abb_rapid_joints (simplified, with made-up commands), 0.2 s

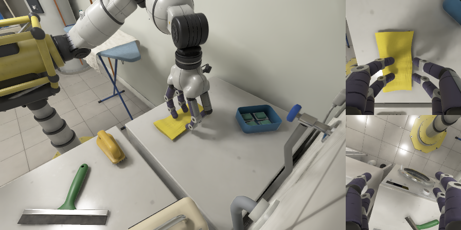R joints 111 33 -80 108 -67 104 140, 567 -163 964, 0 0 -100, -48 88 0, 202, tips 30 -117 235, 29 116 235, -29 116 235, -29 -116 235. L joints -41 138 33 76 -52 81 19, 778 605 894, 0 0 -100, 99 11 0, 56, tips 29 41 234, 29 -41 235, -29 -41 234, -29 41 234. Torso joints 401. Camera 1188 292 1396, -62 37 -69, 54 84 -4
T_ROB_R: MoveAbsJ [111.3,32.9,-80.3,107.6,-67.4,103.7,140.4], v10, fine, tool0;
T_ROB_R: g_MoveTo 201.7;
T_ROB_R: Set_thumb [29.5,-116.6,234.6];
T_ROB_R: Set_index [29.5,116.4,234.7];
T_ROB_R: Set_middle [-29.5,116.4,234.7];
T_ROB_R: Set_ring [-29.5,-116.4,234.7];
T_ROB_L: MoveAbsJ [-41.1,137.8,32.8,75.8,-52.4,80.7,19.2], v10, fine, tool0;
T_ROB_L: g_MoveTo 56.4;
T_ROB_L: Set_thumb [29.2,40.9,234.4];
T_ROB_L: Set_index [29.5,-41.2,234.6];
T_ROB_L: Set_middle [-29.5,-41.3,234.4];
T_ROB_L: Set_ring [-29.5,41.5,234.3];
Set_torso [401.2];

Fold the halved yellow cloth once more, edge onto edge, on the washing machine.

T_ROB_R: Set_index [29.5,116.3,234.7];
T_ROB_R: Set_middle [-29.5,116.3,234.7];
T_ROB_L: MoveAbsJ [-41.7,138.4,33.1,74.2,-52.0,81.2,18.5], v40, fine, tool0;
T_ROB_L: g_MoveTo 56.6;
T_ROB_L: Set_thumb [29.2,41.0,234.7];
T_ROB_L: Set_index [29.5,-41.0,234.6];
T_ROB_L: Set_middle [-29.5,-40.9,234.3];
T_ROB_L: Set_ring [-29.5,40.7,234.4];
